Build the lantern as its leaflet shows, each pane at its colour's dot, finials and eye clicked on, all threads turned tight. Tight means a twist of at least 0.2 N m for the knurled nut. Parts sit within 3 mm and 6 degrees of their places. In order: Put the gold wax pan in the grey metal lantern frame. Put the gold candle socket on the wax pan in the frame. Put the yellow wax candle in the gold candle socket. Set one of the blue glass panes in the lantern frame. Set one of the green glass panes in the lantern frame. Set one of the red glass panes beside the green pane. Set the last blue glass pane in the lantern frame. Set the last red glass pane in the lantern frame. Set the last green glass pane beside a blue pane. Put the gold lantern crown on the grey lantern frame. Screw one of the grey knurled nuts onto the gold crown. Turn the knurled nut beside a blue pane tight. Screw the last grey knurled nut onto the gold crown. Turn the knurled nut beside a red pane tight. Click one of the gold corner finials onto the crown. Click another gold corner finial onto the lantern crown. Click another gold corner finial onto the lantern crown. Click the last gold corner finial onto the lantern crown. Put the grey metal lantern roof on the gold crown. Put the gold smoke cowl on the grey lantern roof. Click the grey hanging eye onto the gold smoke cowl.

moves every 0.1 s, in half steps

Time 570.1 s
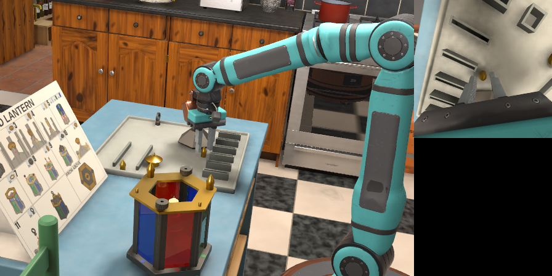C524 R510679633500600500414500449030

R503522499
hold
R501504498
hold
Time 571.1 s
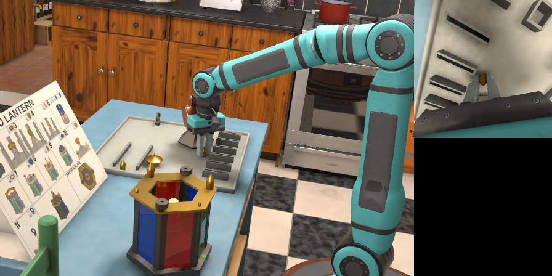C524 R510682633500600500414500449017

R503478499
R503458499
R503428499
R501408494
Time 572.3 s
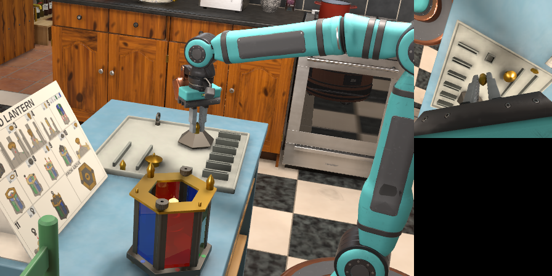C524 R502651603500600501414501449017

R468464367
R468464367
R467464365
R466464367499498502500
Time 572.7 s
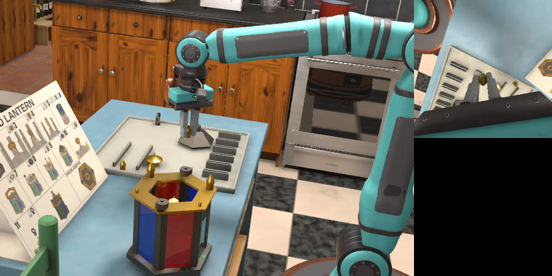C524 R496645581500600500415500448017

R467464367
R467464367498498499500
R467464367498498499500
R468466367
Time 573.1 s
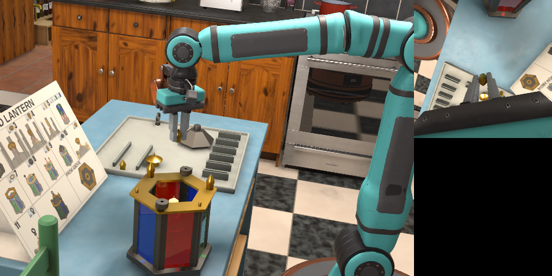C524 R491639559500600501415501447017

R468466367497498501500
R467464365497498501500
R467464365
R466464367
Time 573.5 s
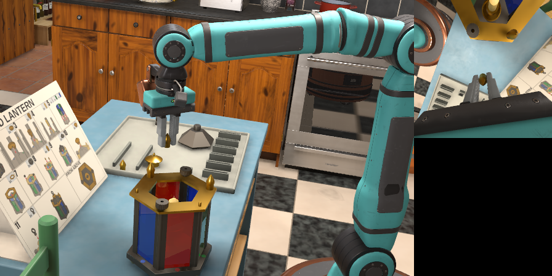C524 R485633537500600501416500446017

R467466367497498501500
R467466367
R467466367498498499500
R466472368498498499500
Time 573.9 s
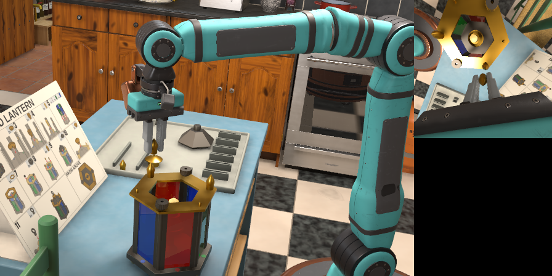C524 R479627515500600500416500445017

R467490371
R469514379
R480538415499498502500
R489552455
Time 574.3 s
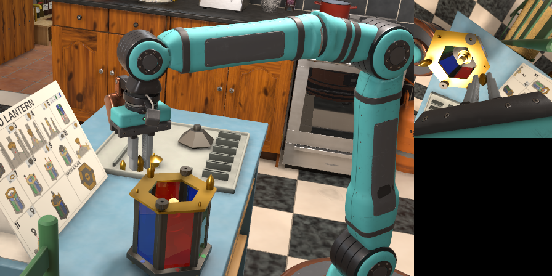C524 R474630497500600500417500444017

R497548486
R501536498
R502522501
R502512501
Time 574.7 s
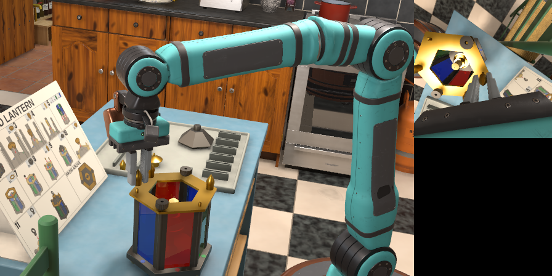C524 R474636496500600500417500444017

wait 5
R501498503
hold
hold
R502500504
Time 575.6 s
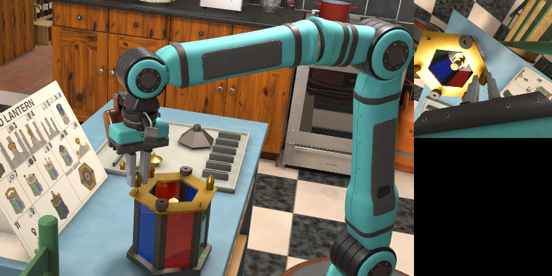C524 R474637496500600500417500444017

R502504504
R501508503498500499500
R502510501
R502510501
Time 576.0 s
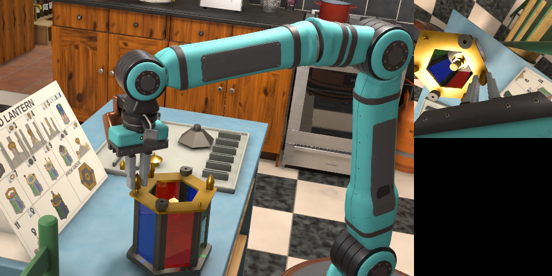C524 R474639496500600499417500444017

R502508501
R502508501
R502510501
R502510501
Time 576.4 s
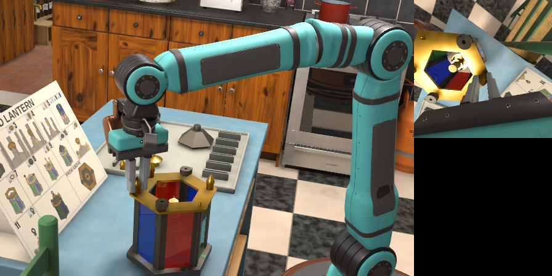C524 R474641496501600499417500444017

R502508501
R501510503
R501514503
R501516503
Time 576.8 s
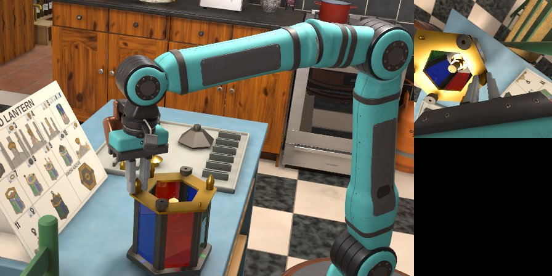C524 R474641496500600499417500444017

hold
hold
R501506503
R501500503501500498513
R502498504
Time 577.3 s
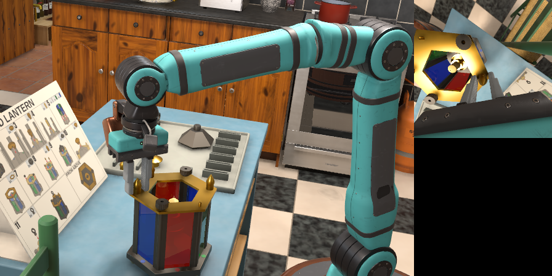C524 R474642496501600499417500444030

hold
hold
hold
hold
hold
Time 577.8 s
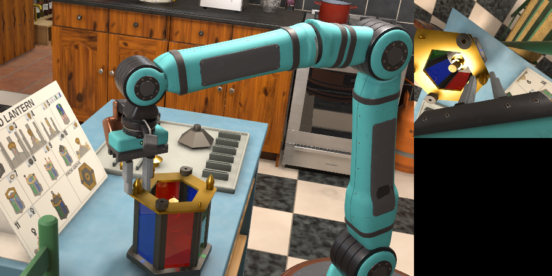C524 R474641496501600499417500444030

R502480501
R502458501
R502430501
R500416507500502500497
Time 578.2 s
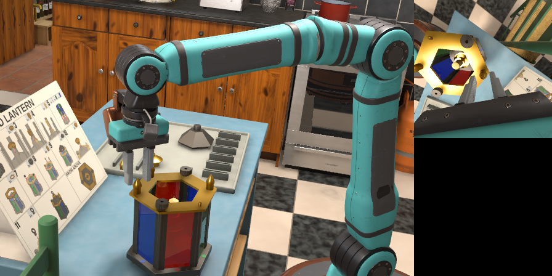C524 R474634496501600499417500444030

R493424536500508500500
R485448572500516500500
R480484604500522500500
R478514618500524500500
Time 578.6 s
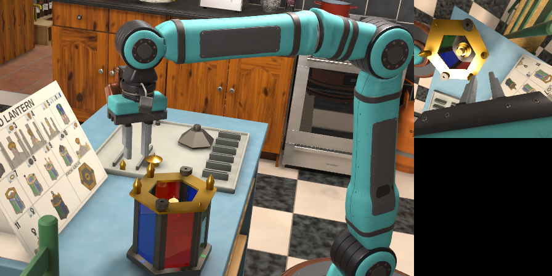C524 R472626505501600499413500450027

R477534625502526501500
R475544625502526501500
R475544626502526501500
R476546625502526501500
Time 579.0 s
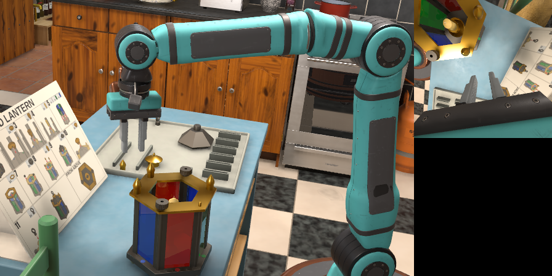C524 R467634529501600499406500466027

R475546625502526501500
R476546625502526501500
R475546624502526501500
R476546624502526501500
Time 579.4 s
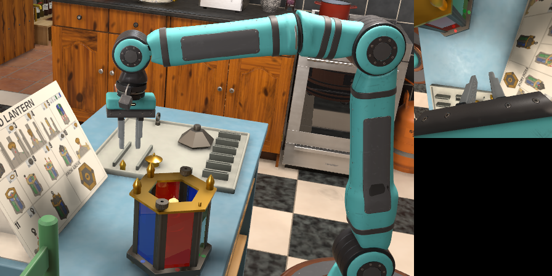C524 R463642550500600499402500480027

R476546626502526500500
R475546626502526500500
R476546626502526500500
R475546624502526500500
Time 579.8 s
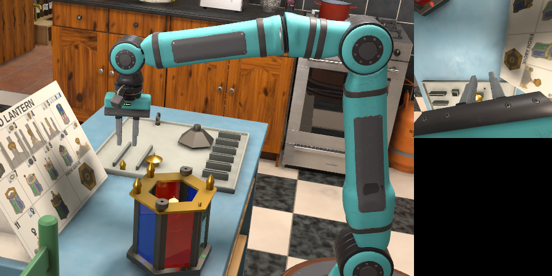C524 R458650571501600499400500495027

R476548623502526500500
R477550621502526502500
R477560616502524502500
R479568605502522500500
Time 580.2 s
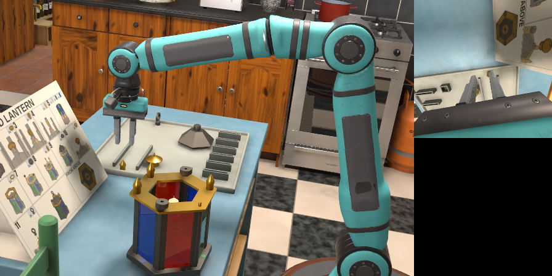C524 R454659591500600499401500510027

R484570578502516500500
R490564550502512500500
R497548523
R500534510
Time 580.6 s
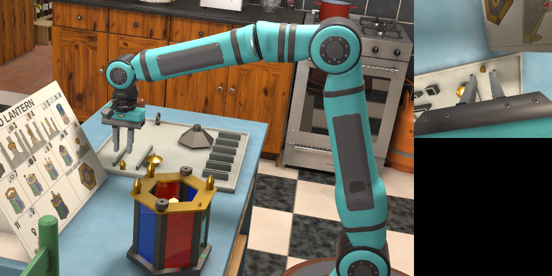C524 R452670600501600500401501517027

R502520502
R502510500
hold
hold
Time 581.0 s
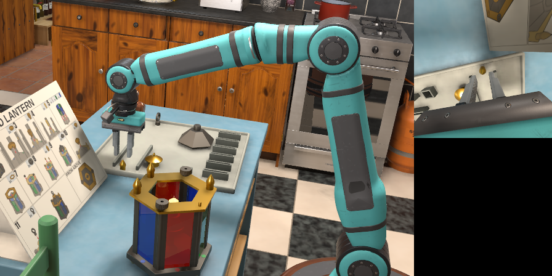C524 R452672600500600500401500517027

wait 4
R503496495
hold
hold
hold
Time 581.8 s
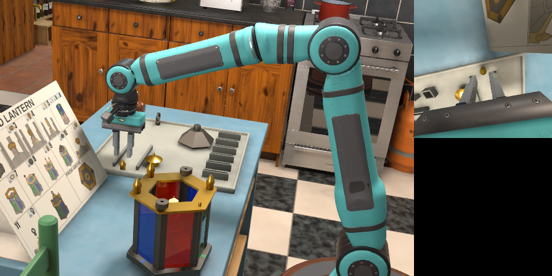C524 R452672599500600500401500517027

hold
R502508500
R502518500
R502536500
R502544498
